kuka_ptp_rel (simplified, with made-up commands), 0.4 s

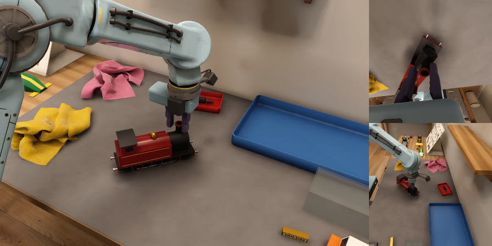R joints -3 28 -21 92 -10 74 139, 569 -104 101, 0 0 -100, 0 -100 0, 28. Torso joints 357. Base. Camera 56 -373 563, 70 36 -62, 47 -88 2

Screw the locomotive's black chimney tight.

PTP_REL {A1 1.36, A2 0.11, A3 1.64, A4 -0.49, A5 -0.82, A6 0.15, A7 -5.89}
